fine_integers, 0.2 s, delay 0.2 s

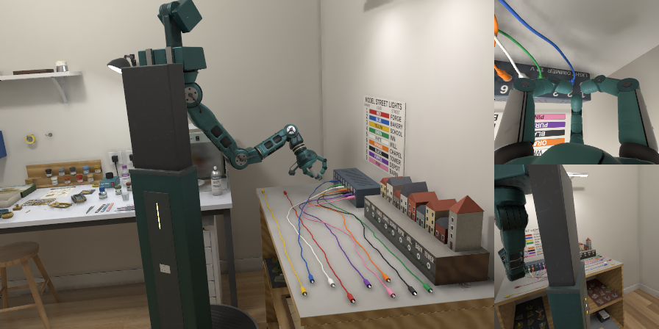R 449 -425 70, 45 -43 -78, 88 37 30, 15, tips 0 -16 136, 14 8 137, -13 8 136. Base. Camera -1257 -939 572, 86 45 -24, 45 -89 -7
44855,-42503,7045,14684,19934,-1043,1479,0,-1576,13647,1380,796,13659,-1334,770,13637,0,0,0

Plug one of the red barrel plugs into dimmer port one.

41579,-38204,7067,10084,22695,690,1515,0,-1559,13660,1365,778,13618,-1328,805,13598,22,-1,1
